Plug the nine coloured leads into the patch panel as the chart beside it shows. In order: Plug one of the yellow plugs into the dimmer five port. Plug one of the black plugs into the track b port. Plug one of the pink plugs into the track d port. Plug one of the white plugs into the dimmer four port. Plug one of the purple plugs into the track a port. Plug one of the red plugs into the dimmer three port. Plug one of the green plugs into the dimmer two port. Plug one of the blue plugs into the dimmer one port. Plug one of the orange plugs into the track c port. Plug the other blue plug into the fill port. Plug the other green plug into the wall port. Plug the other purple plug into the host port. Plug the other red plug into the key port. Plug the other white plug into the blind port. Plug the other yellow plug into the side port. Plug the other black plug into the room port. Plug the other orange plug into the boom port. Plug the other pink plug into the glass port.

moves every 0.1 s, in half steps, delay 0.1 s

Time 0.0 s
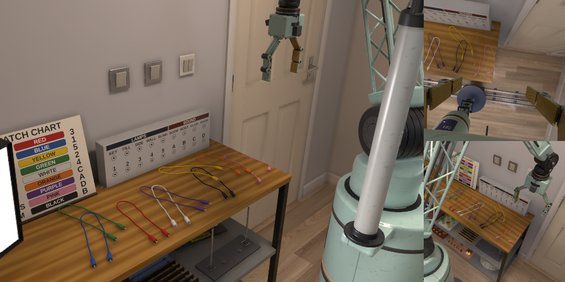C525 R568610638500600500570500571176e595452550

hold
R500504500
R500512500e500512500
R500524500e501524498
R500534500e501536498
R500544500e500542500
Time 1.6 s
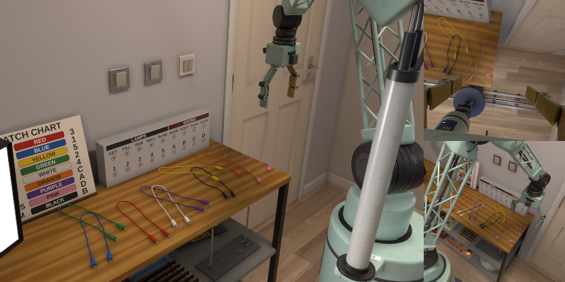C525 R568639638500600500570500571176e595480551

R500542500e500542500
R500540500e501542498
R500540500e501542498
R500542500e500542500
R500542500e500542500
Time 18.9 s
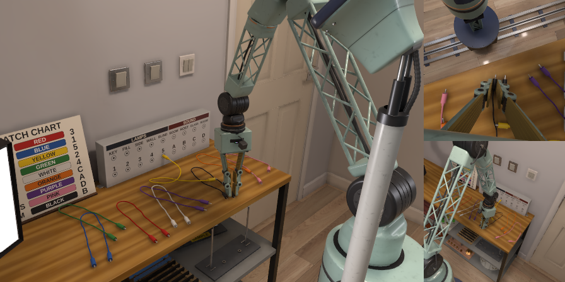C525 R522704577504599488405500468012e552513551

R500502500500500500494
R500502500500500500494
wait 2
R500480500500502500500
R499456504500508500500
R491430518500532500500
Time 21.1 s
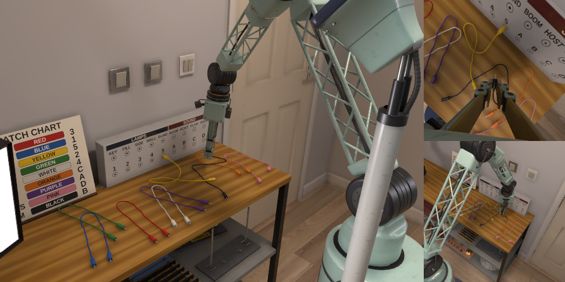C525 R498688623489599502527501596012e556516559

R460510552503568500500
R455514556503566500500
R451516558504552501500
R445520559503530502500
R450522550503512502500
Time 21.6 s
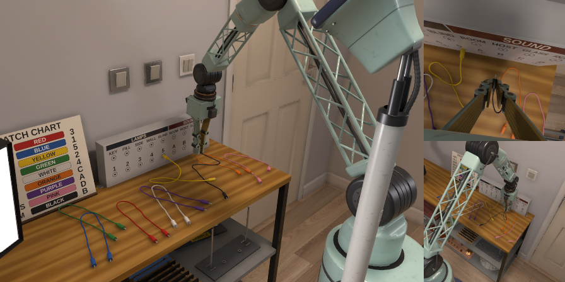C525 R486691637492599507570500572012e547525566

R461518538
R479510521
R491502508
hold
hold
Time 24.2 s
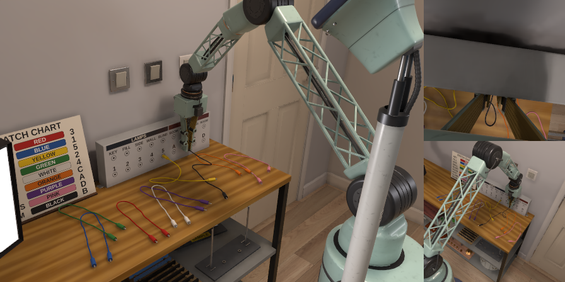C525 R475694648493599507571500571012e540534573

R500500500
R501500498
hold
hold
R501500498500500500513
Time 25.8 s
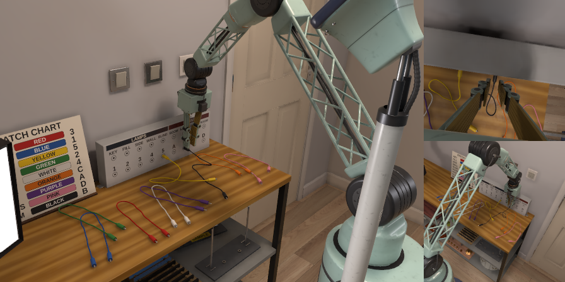C525 R482684641491599509568500573025e549522563

R563484450497442498500
R558492456497434498500
R556494462497434498500
R554500466497434498500
R554500468497432498500
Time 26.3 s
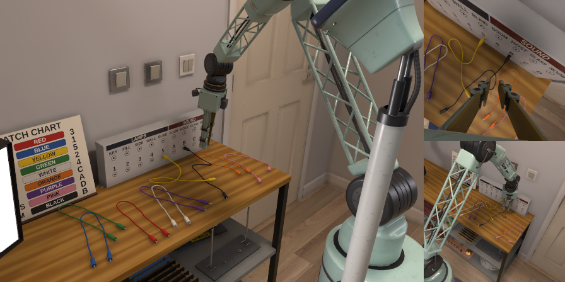C525 R498680629487599504521499598025e560513558

R557500468497432498500
R559502469497432498500
R561502469498430499500
R563500467498426499500
R564502466498424496500
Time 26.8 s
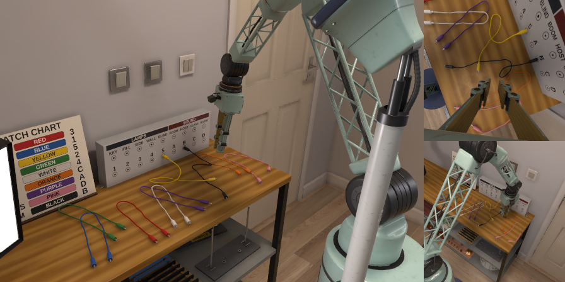C525 R513680620488599496458499591025e569509557

R567502465498422496500
R567502465500420497500
R571502463500418497500
R572502462498416496500
R575502461498414496500
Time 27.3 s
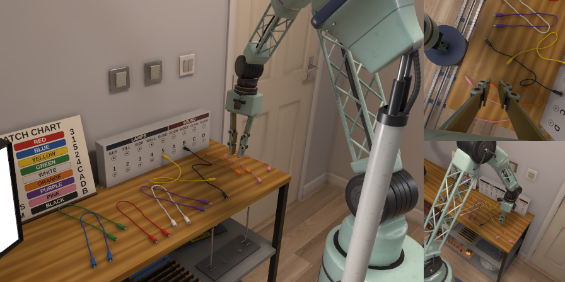C525 R533681610495599489405499532025e575506554

R575500461498420496500
R572500462500434497500
R563502467500452497500
R548500476498474496500
R528502486498490496500
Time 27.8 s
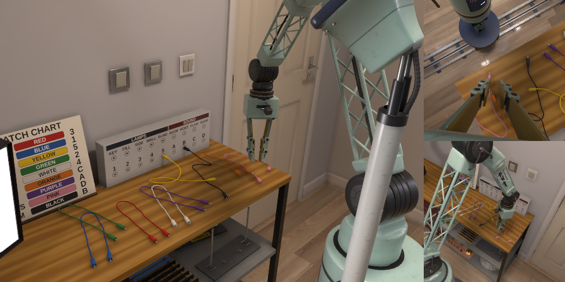C525 R549681601501599489402498481025e582502549

R512500494
hold
hold
hold
hold
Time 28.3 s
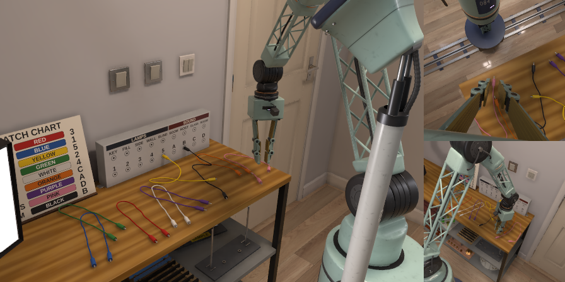C525 R552681600502599488402500479025e582501549

R499522504
R497546510
R496570515
R499578512
R498574509
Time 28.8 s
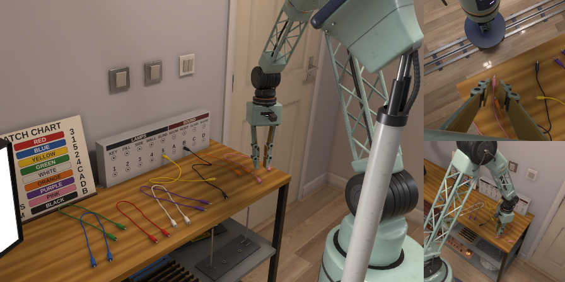C525 R551691602503599487402500479025e577508559

R499562504
R500542500
R500530500
R500516500
hold
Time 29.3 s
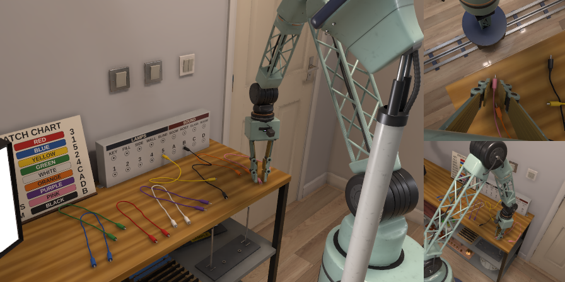C525 R551704603503599488402500480025e573514567

R500506500500500500490
R500504500500500500490
R500504500500500500490
R500504500500500500492
R500504500500500500492
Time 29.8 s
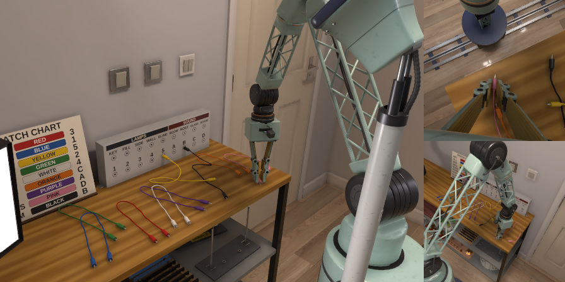C525 R551704603502599488402500480013e573514567

R500504500500500500493
R500502500500500500494
R500502500500500500494
hold
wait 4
R499478502500502500500
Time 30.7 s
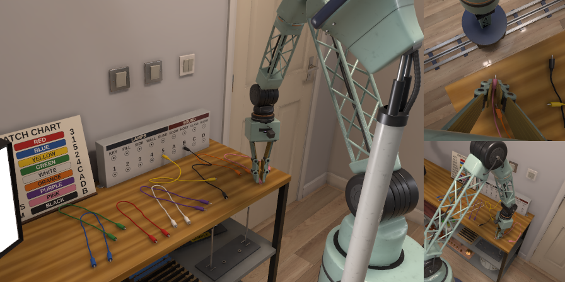C525 R551704603502599488402500480012e573514567

R496450505500508500500
R484426521500536500500
R468426541500568500500
R458446556497586500500
R450472565499592502500
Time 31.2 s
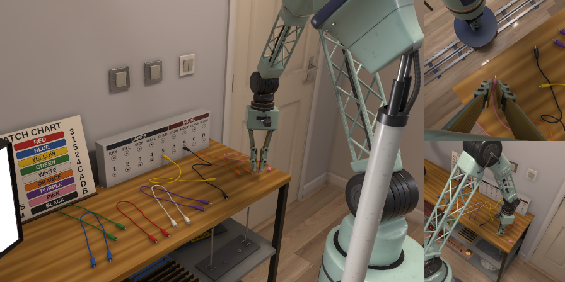C525 R547690608499599489401500513012e578508560

R448492568499592502500
R450496565500590503500
R453496565503586502500
R456498562503584502500
R455498559503580502500
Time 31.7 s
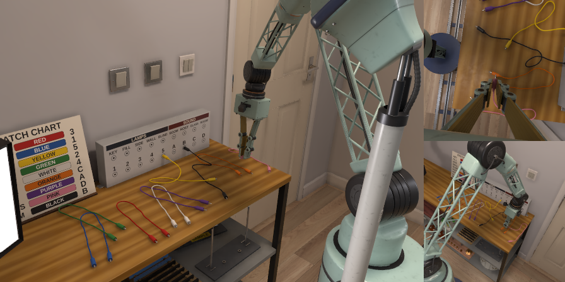C525 R533687627490599492447502585012e575513566

R456500557504578501500
R458500556503576500500
R457502553502574501500
R458504551503572502500
R460506550503570502500
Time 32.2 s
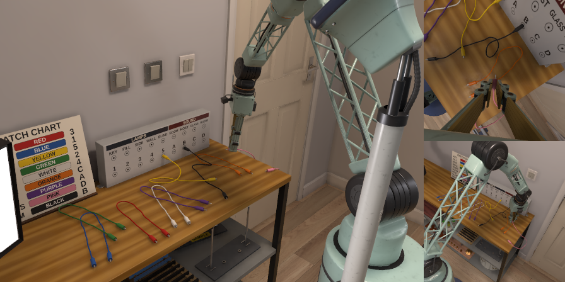C525 R523687640489599499507502600012e570517570

R458508551504568501500
R456510552503566500500
R453512552503566500500
R448516556503554502500
R441522561503532502500
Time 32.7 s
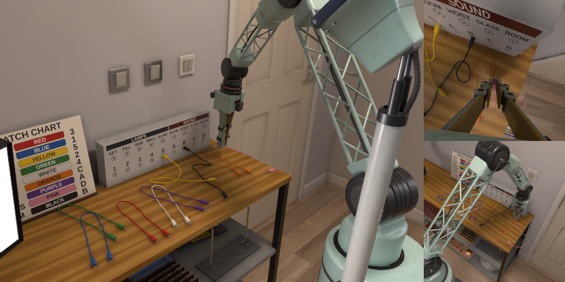C525 R510690655492599507566500575012e561525576

R445524556503514502500
R458520541
R477508523
R491502508503500502500
hold
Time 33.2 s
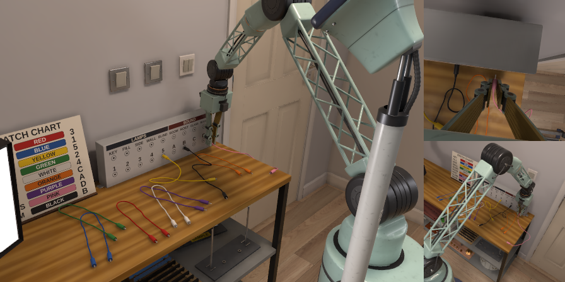C525 R501694664492599508571500571012e555533581

R500500500
hold
hold
hold
hold
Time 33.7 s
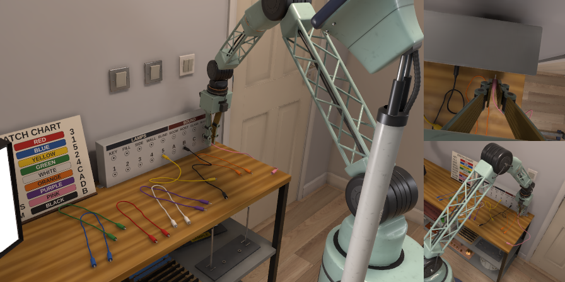C525 R501694664491599508571500571012e555532581

hold
R499500502
R496500505
R492500507
R491500508
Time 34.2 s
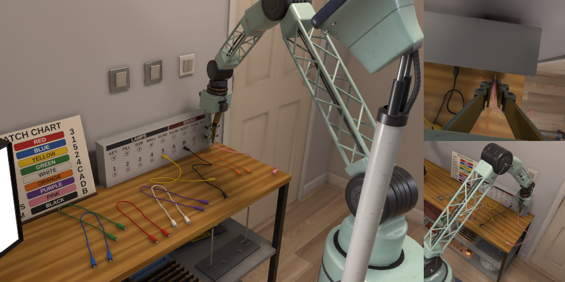C525 R500694665491599508571500571012e555533582

R491500508
R491500508
R491500508
R491500508502500501500
R491500508
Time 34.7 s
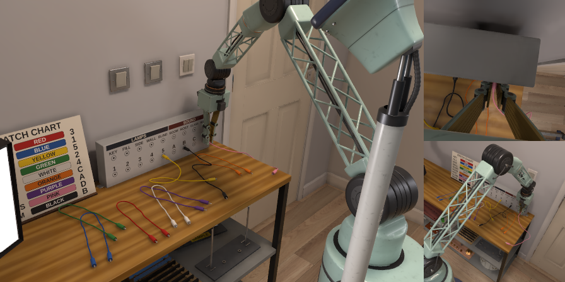C525 R498694667492599508571500571012e553535583

R490500510
R489500512
R488500513
R488500513
R486500512
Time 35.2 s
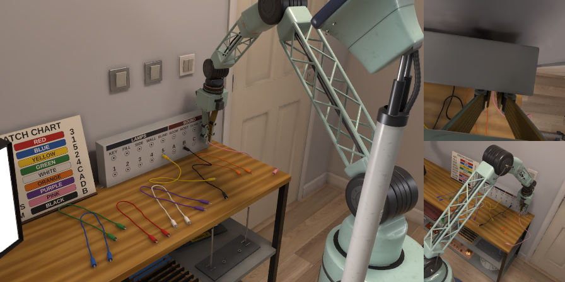C525 R497694668492599507571500571012e552537584

R485500513
hold
hold
R495500506
R500500500
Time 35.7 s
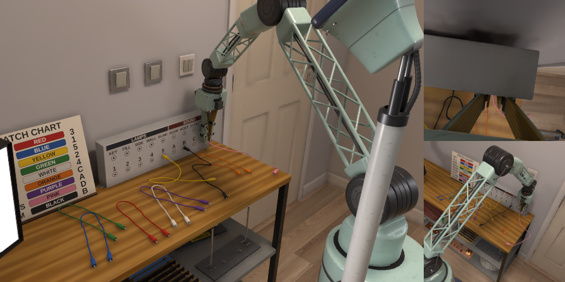C525 R496694669492599507571500571012e552537584

R501500498
hold
hold
R500500500498500499513
hold
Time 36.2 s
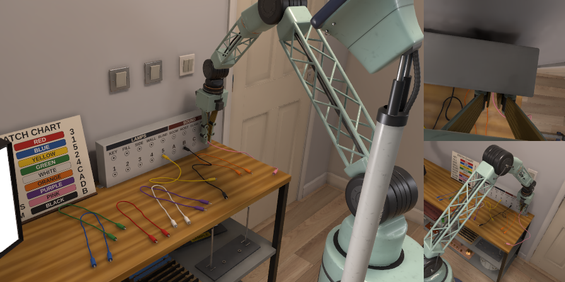C525 R496694669492599508571500571012e553536584

hold
hold
hold
hold
R502486497
R508464493
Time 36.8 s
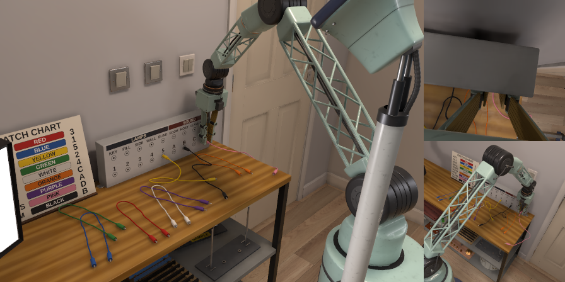C525 R497694668492599508571500571025e553535583

R525444477500498500500
R552438449500496500500
R560448418500486500500
R547464392498466499500
R517482379497446498500
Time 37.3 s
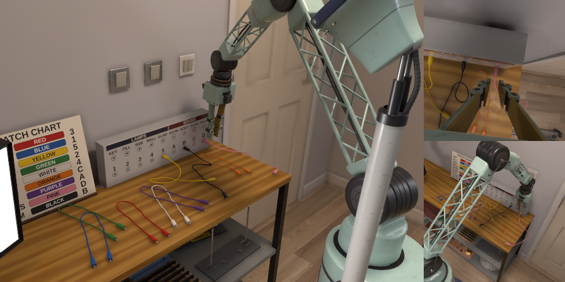C525 R507681656490599509565499576025e563519569

R490494374497430498500
R470498374497420498500
R461502373495416496500
R460502371494414498500
R460502371494412498500
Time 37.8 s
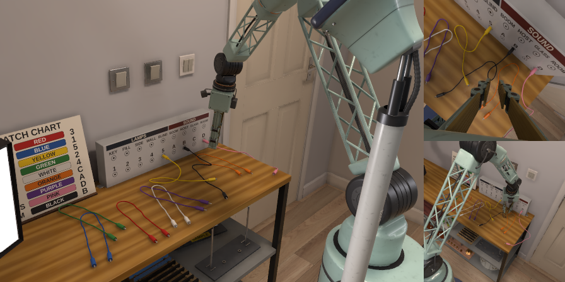C525 R501679619488599502496498600025e562510553

R458502370496412499500
R457502369496412499500
R458502370496414499500
R460504371493414500500
R460504371493412500500
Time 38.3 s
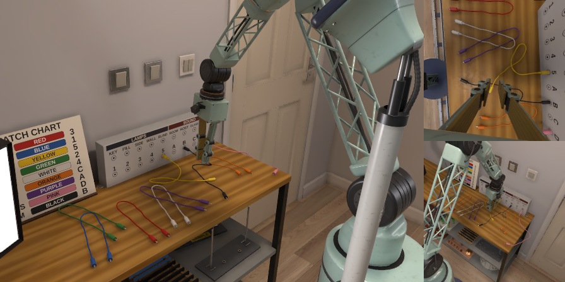C525 R491680586492599493427499568025e555507539

R458502370494412501500
R459502368496412499500
R460502371496414499500
R457504372494416501500
R460502371494418501500
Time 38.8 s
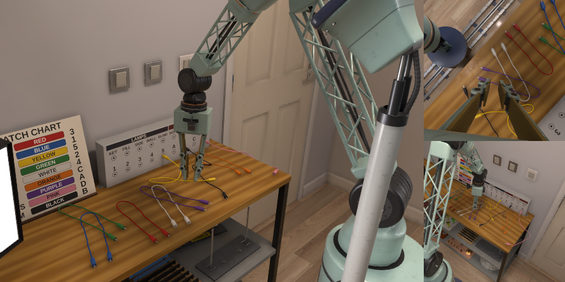C525 R481680556500600490400500504025e545505523

R462502378494430501500
R466502393494452501500
R473502414494474501500
R480502437494488501500
R486502462
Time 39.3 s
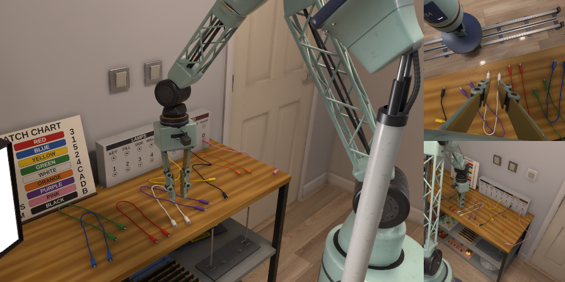C525 R473680529505599491409501459025e539505510

R493502482
hold
hold
hold
hold
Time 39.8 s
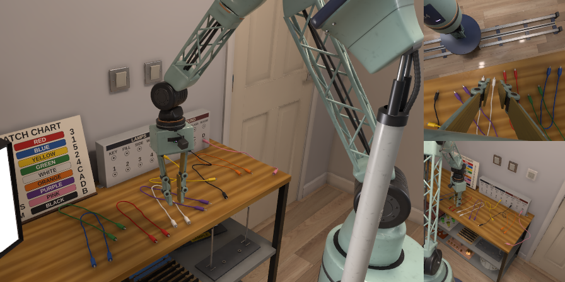C525 R472680525505599489409500458025e539506509

R496522505
R494546511500498500500
R493570512
R494576511
R494574508
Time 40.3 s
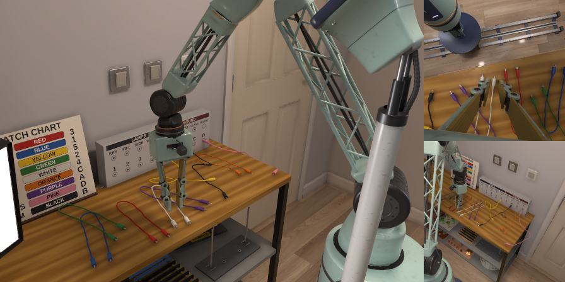C525 R471693527506599489410500457025e529512514

R496562505
R500544500
R500530500
R500514500
R500504500
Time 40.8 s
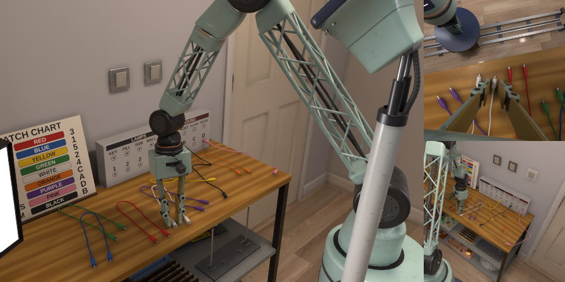C525 R470704528505599489410500457025e522518517

hold
R501502498500500500490
R500502500500500500490
R500502500500500500490
hold
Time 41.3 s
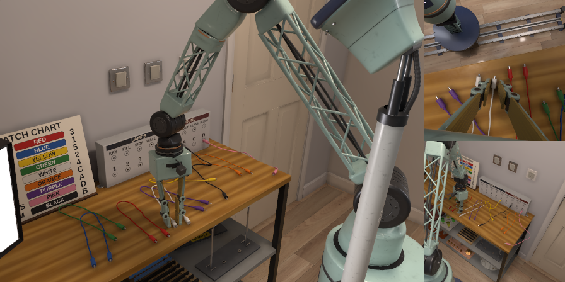C525 R470704528505599489409500457020e522518517

R500500500500500500485
hold
hold
hold
hold
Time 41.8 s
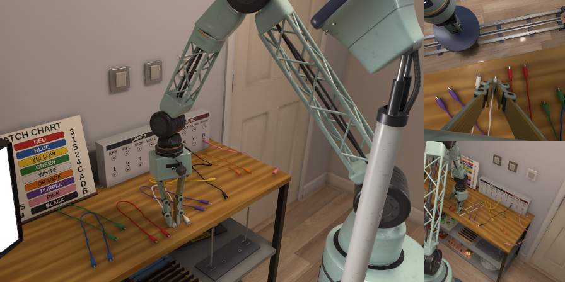C525 R470704528505599489409500457012e522518517

hold
R500476500
R501450506500506500500
R499426527500534500500
R496426552498562499500
R496444575497582498500
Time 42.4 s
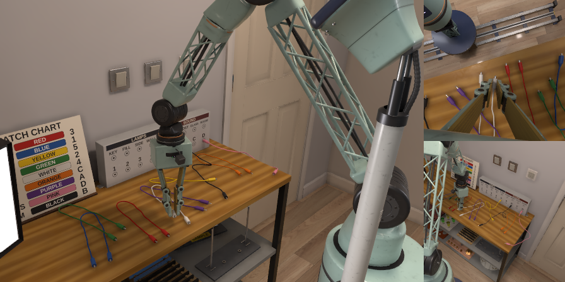C525 R470691533502599488402500479012e532511517

R493472588498592499500
R491494594500598500500
R491498594503598500500
R494500591504594501500
R493500588506592499500
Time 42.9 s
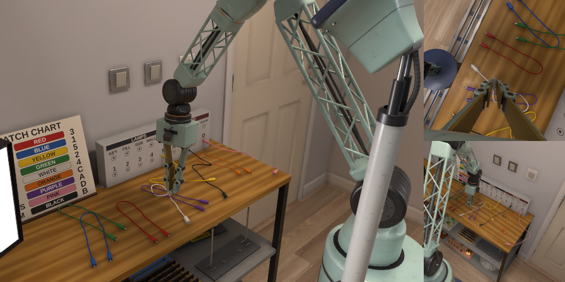C525 R468687559492599489426501567012e538511529

R493498585503590500500
R491498584503588500500
R492500580503584500500
R490500576506580499500
R489502574506578499500
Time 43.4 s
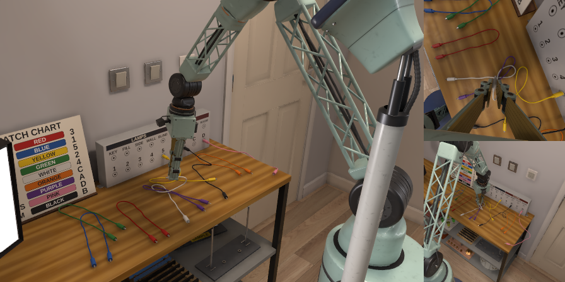C525 R466687580488599498495501600012e539513536

R484504571503574500500
R479508567503572500500
R475510566503572500500
R467512570504572501500
R459516574504568501500
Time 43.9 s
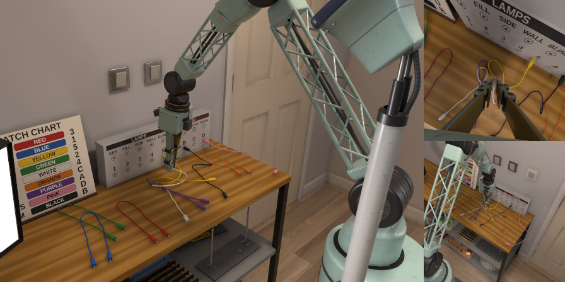C525 R461688596490599505552501585012e535519543

R450522572504548501500
R443526568504524501500
R451522551
R463516535503502502500
R482506517
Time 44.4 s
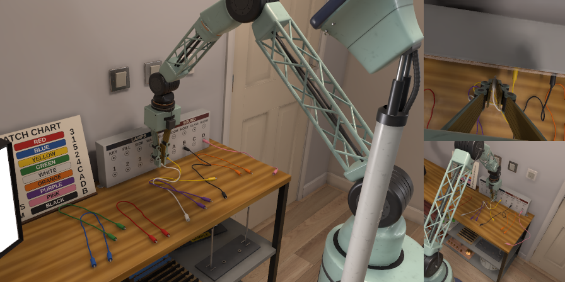C525 R448694612492599508571500570012e525531552

R492504507
hold
hold
hold
hold
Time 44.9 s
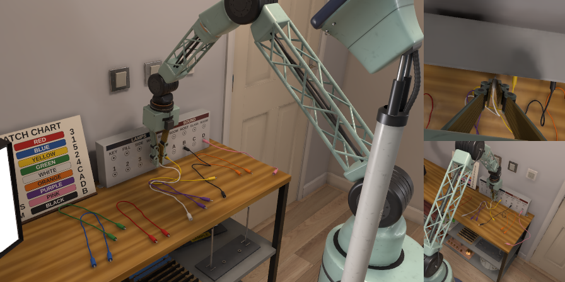C525 R448694612491599509571500571012e525531552

hold
hold
hold
hold
hold
R497500500
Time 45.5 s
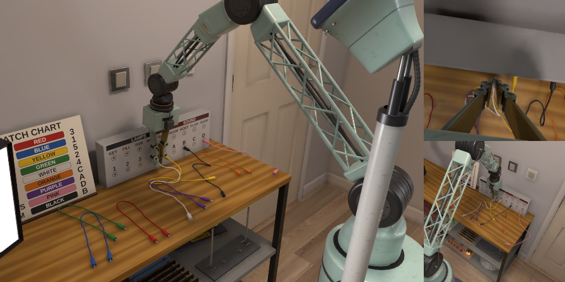C525 R448694612491599508571500571012e525531552

R495500504
R492500507
R492500507
R492500507
R492500507
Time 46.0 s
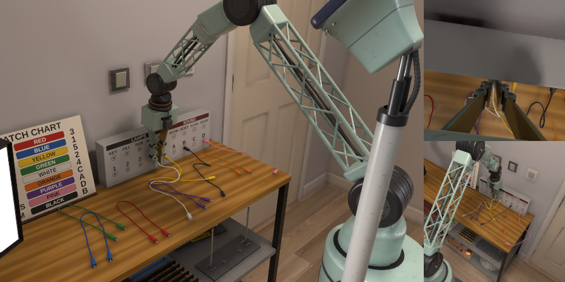C525 R446694614492599508571500571012e524532553

R491500508
R491500508
R491500508
R491500508
R487500510
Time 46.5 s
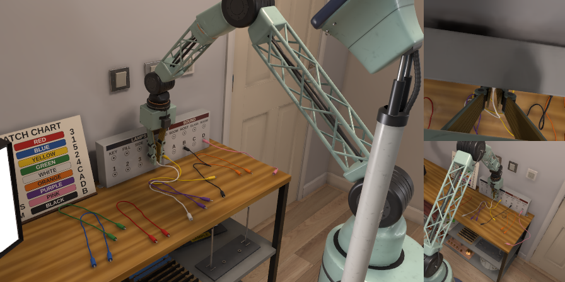C525 R445694615492599508571500571012e523534554

R486500512
R486500512
R485500513
R485500513
hold
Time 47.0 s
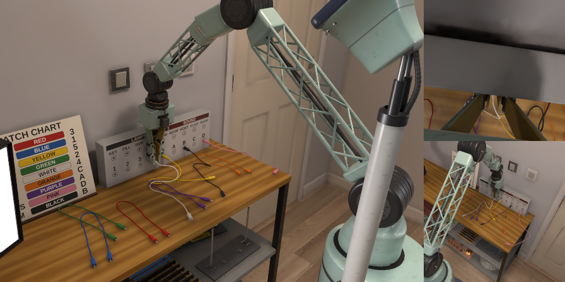C525 R444694616493600507571500571012e522535555

hold
R494500505
R500500500
R501500498
hold
